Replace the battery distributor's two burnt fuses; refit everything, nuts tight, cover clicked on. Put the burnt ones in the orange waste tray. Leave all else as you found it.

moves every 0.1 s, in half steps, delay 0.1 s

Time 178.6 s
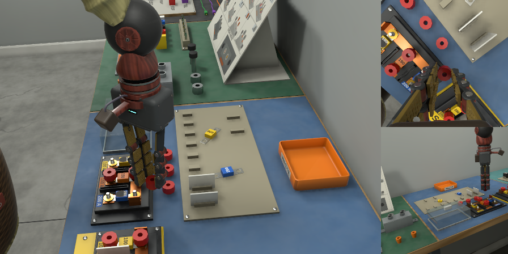C535 R478625393500600500579500439023e416471398

R517500492500594498500
R515502492500586498500
R513520494500572500500
R511538496500556500500
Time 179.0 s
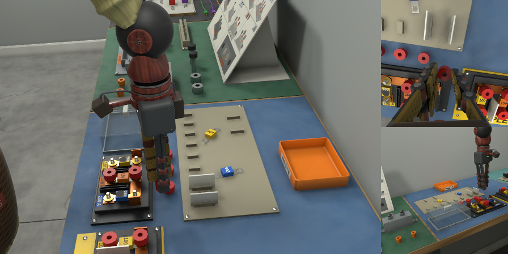C535 R483626392501600500520500402023e418473397

R505546497500534500500
R500540498500514498500
R496522497500504498500
hold
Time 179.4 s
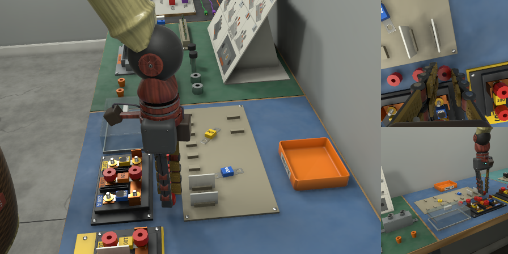C535 R485636392500600500491500400023e425479396

hold
hold
R500502500
R500508500
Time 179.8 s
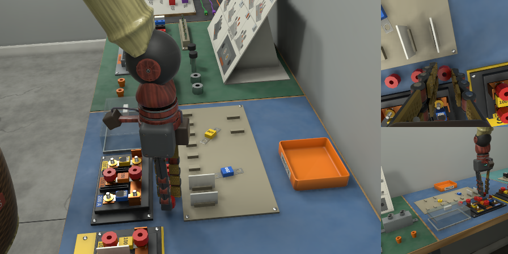C535 R484636391501600500491500400023e425480396

R498510500
R496508497500500500510
R496502497500500500507
hold
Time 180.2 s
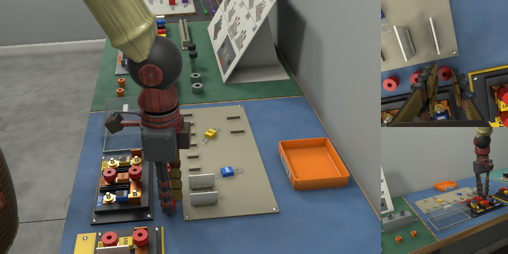C535 R485639392500600500491500400023e426481396

hold
hold
hold
hold
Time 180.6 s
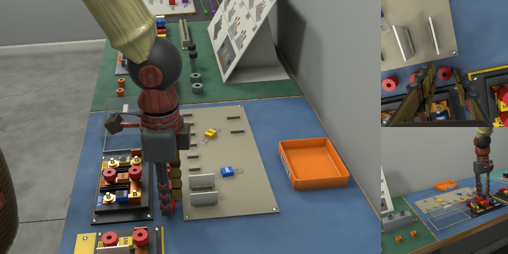C535 R484639392500600500491500400030e427482396

hold
R496476499
R493456505502500500495
R481442519502498500500
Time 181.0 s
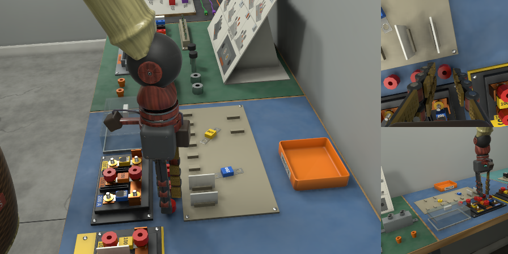C535 R484636392500600500491500400030e426480396

R460444537500494500500
R447462555500490500500
R435484567500488500500
R428498578500488500500
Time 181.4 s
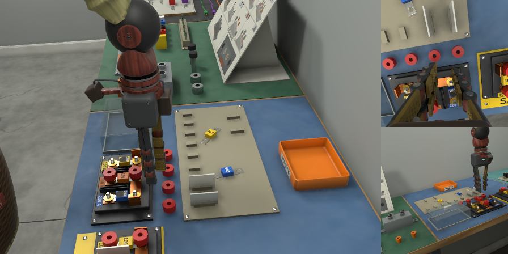C535 R476627401501600500496500400025e416472401

R426500580502486500500
R433500569502488502500
R445504555502490502500
R464514535
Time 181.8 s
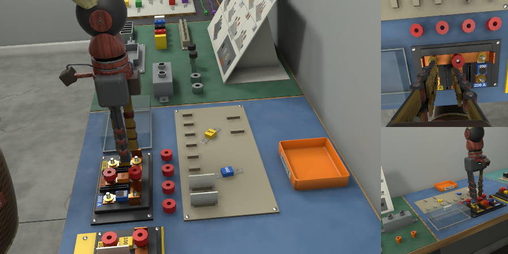C535 R461627418501600499505499400025e408468409

R479524519502496500500
R489518506
R496504501
hold
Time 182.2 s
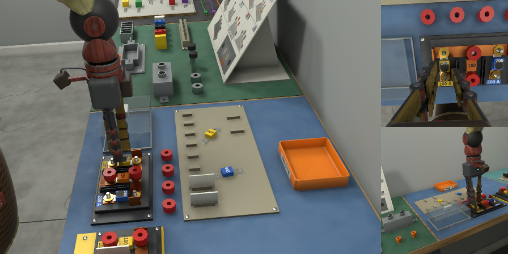C535 R457631422501600500508500400025e408469413

hold
hold
hold
R498506498
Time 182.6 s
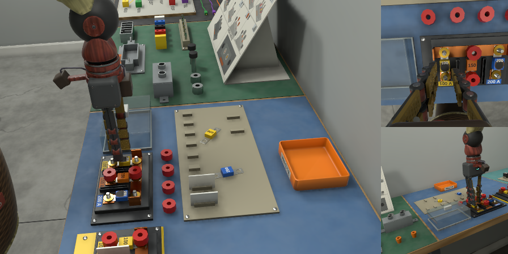C535 R457631422501600500508500400025e408469413

R498514498
R496518497
R496516497
R496508497
